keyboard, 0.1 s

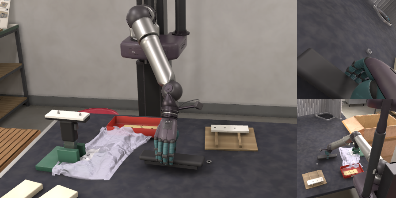R 52 745 1355, 0 100 0, -23 0 -97, 51, tips 17 14 125, 21 81 125, 4 80 125, -12 80 122, -27 85 110. Camera 791, -1 36 93, 100 4 0

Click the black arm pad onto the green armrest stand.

> a2 r23 w1 x15
